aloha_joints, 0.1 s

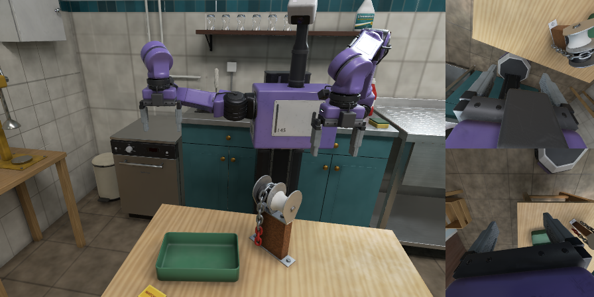R joints 69 105 142 111 39 159 123, 318 -493 276, 0 0 -100, 0 100 0, 94. L joints 154 -10 33 76 21 -92 62, 489 -8 270, 0 0 -100, 0 -100 0, 94. Torso joints 668. Camera 1125 -317 546, -92 2 -39, 2 100 1
[2.690, -0.172, 0.575, 1.335, 0.364, -1.598, 1.089, 1.00, 1.204, 1.835, 2.473, 1.940, 0.672, 2.771, 2.153, 1.00, 0.668]

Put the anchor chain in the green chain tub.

[2.690, -0.173, 0.575, 1.334, 0.364, -1.598, 1.090, 1.00, 1.205, 1.835, 2.472, 1.940, 0.673, 2.770, 2.153, 0.57, 0.668]
